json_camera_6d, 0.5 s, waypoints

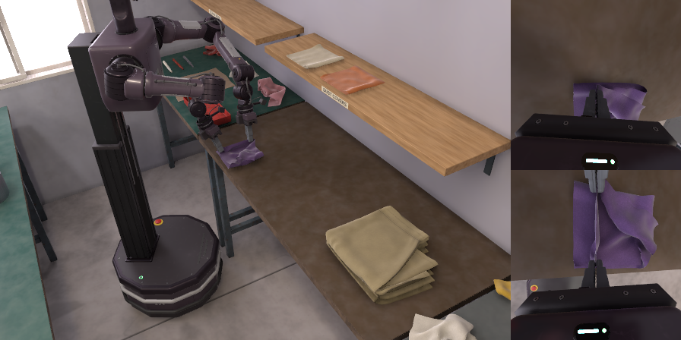R -149 -91 2062, 42 77 48, 51 24 -83, 2. L -23 -137 2109, 14 93 34, 40 26 -88, 2. Base. Camera 1176, -7 -80 -59
{"right": {"position": [-0.149, -0.091, 2.062], "rotation": [0.755, -0.587, 0.292, 0.507, 0.240, -0.828], "gripper": 0.002}, "left": {"position": [-0.023, -0.137, 2.109], "rotation": [0.908, -0.259, 0.331, 0.396, 0.262, -0.880], "gripper": 0.002}, "base": [0.000, 0.000, 0.000]}

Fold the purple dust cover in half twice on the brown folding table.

{"right": {"position": [-0.155, -0.094, 2.071], "rotation": [0.744, -0.588, 0.317, 0.513, 0.199, -0.835], "gripper": 0.005}, "left": {"position": [-0.024, -0.139, 2.117], "rotation": [0.906, -0.261, 0.333, 0.396, 0.243, -0.886], "gripper": 0.000}, "base": [0.000, -0.001, 0.000]}
